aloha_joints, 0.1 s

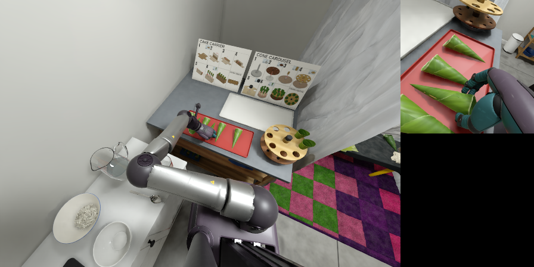R joints -83 80 -67 94 36 65 125, 465 174 33, 30 -9 -95, -29 -96 0, 37, tips 15 20 124, 24 71 125, 6 74 125, -10 40 59, -21 39 54. Torso joints 708. Base. Head 8 58. Camera 10 166 759, 52 7 -85, 14 -99 0
[-1.447, 1.396, -1.170, 1.638, 0.633, 1.127, 2.185, 0.39, 0.015, 0.020, 0.124, 0.024, 0.071, 0.125, 0.006, 0.074, 0.125, -0.010, 0.040, 0.059, -0.021, 0.039, 0.054, 0.708, 0.000, 0.000, 0.000, 0.141, 1.012]

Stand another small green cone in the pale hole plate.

[-1.446, 1.366, -1.188, 1.647, 0.608, 1.145, 2.154, 0.23, 0.015, 0.027, 0.123, 0.024, 0.069, 0.124, 0.006, 0.069, 0.124, -0.010, 0.041, 0.058, -0.021, 0.040, 0.052, 0.708, 0.000, 0.000, 0.000, 0.140, 1.012]
